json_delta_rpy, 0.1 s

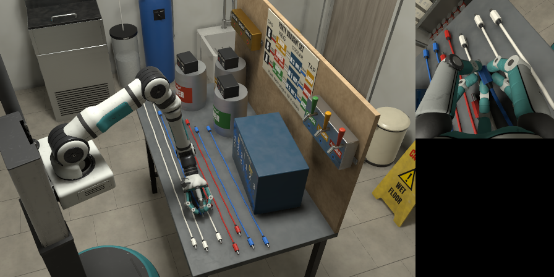R 460 -214 38, -18 -77 -61, 14 59 -79, 25, tips 0 -21 145, 19 -6 144, 12 15 145, -12 16 145, -19 -6 144. Base. Camera -103 -1155 1452, 39 62 -68, 85 -53 0

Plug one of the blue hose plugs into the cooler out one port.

{"arm": {"position": {"x": 0.4, "y": -0.1, "z": 0.9}, "grip": 0.00, "thumb": {"thumb_x": 0.0, "thumb_y": 3.2, "thumb_z": -3.1}, "index": {"index_x": -3.6, "index_y": 1.2, "index_z": -4.3}, "middle": {"middle_x": -1.6, "middle_y": -3.3, "middle_z": -4.5}, "ring": {"ring_x": 1.7, "ring_y": -2.7, "ring_z": -3.9}, "little": {"little_x": 3.6, "little_y": 1.2, "little_z": -4.3}}}
